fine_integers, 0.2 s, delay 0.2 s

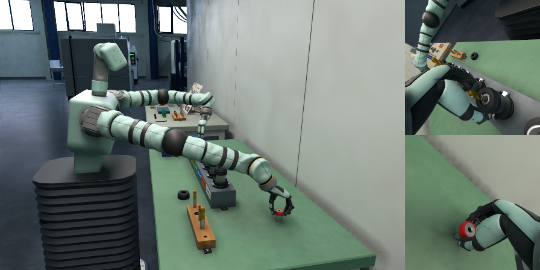R 702 -451 36, 0 0 -100, 97 -23 0, 29, tips 13 17 105, 20 59 106, 6 59 105. L 527 108 173, 0 0 -100, 34 94 0, 57, tips 14 -4 104, 21 -75 106, 4 -73 106. Camera 239 -1313 576, 19 95 -26, 98 -20 1
70245,-45128,3603,24593,19537,-60,2886,1277,1724,10506,2018,5887,10572,572,5854,10531,52733,10765,17348,5346,30920,-43,5715,1392,-395,10410,2077,-7452,10578,353,-7288,10558

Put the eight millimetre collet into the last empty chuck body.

70305,-45077,3560,24593,19536,-61,924,1687,5421,8873,1805,3925,9866,449,4092,9722,51814,14864,23551,2387,31295,9,6499,1292,5,10410,1975,-7780,10577,434,-7793,10547
